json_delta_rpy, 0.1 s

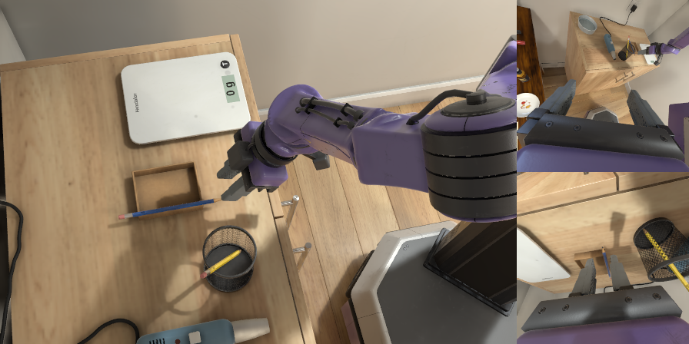R 282 -538 82, 31 -34 -89, 71 70 -2, 29. L 480 36 321, 6 -77 -64, -90 -31 30, 94. Camera 612 -340 952, -39 -18 -90, -54 84 7

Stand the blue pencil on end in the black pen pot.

{"right": {"position": {"x": 2.7, "y": -2.7, "z": -10.1}}}
